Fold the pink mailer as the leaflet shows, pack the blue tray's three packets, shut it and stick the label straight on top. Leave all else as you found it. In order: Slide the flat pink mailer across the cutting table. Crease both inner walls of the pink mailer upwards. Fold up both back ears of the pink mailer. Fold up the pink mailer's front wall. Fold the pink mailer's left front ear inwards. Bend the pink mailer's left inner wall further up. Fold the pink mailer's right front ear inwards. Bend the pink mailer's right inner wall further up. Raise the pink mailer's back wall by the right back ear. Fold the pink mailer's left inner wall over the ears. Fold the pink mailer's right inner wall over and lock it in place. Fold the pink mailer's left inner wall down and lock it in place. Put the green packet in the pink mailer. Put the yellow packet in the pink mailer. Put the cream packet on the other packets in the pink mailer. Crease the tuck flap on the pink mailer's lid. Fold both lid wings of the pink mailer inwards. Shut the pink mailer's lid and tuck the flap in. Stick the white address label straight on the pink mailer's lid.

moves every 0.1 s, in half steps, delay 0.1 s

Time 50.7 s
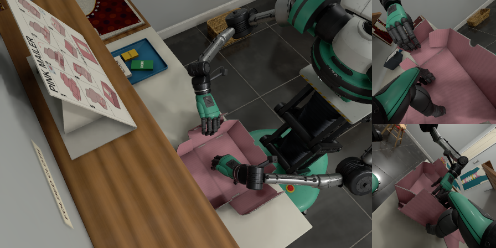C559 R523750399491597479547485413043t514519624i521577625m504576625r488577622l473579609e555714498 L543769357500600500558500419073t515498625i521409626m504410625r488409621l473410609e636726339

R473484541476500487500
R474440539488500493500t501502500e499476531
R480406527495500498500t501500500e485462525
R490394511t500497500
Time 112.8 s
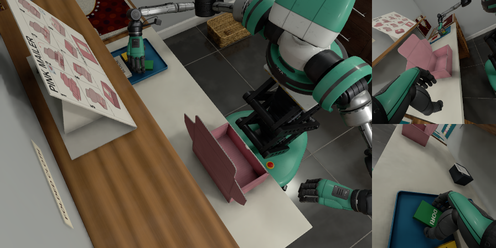C559 R453768489506600499500499400056t515511624i521581626m504583625r488581621l473582609e523727543 L602730324485598509586518452047t515484624i521422625m504422625r487422621l472419609e670739353

Rt500498500i500500499m500488500r500501500l500489500
Rt500504499i500498499m500501500r500499500l500498500
Rt500513498i500496499m500502499r500499500
Rt501521497i499491499m500501499
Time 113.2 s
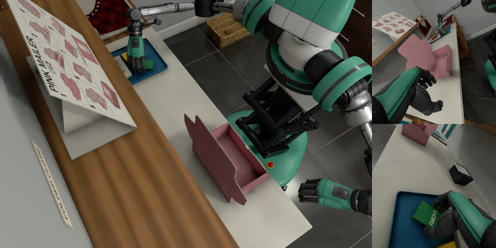C559 R453768489506600499500499400049t515510625i521575625m504574626r488576622l473570609e523727543 L602730324485598509586518452047t515484624i521422625m504422625r487422621l472419609e670739353

Rm500498500r500498500
Rt501519498i500489499m500495500r500497499l500498500
hold
hold
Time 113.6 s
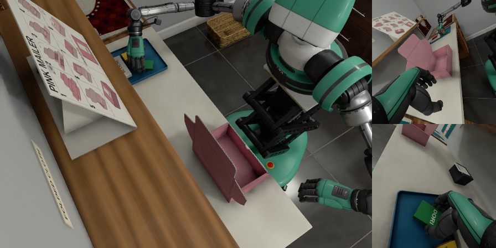C559 R453768489506600499500499400047t515514624i521575626m504576625r487575622l472572609e523727543 L602730324485598509586518452047t515484624i521422625m504422625r487422621l472419609e670739353

Rt500518497i499489498
hold
R500496500
R500480500
R500458500
R501434502e493474503
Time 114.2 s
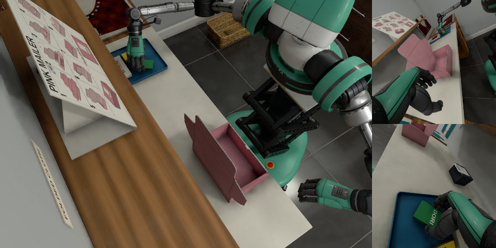C559 R453766489507600500500500400046t515514624i521575626m504576625r487575621l472571609e523727543 L602730324485598509586517452047t515484624i521422625m504422625r487422621l472419609e670739353

R501438502
R501464502
hold
R500500500
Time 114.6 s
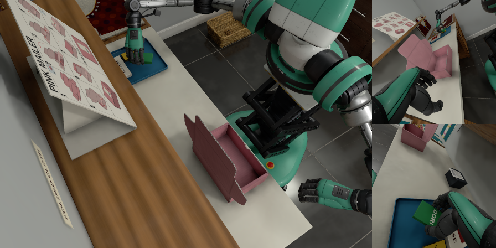C559 R453756489507600500500500400046t515514624i521575626m504576625r487575621l472571609e522723544 L602730324485598509586518452047t515484624i521422625m504422625r487422621l472419609e670739353

hold
R502492499
R505450496
R512410488500502500500
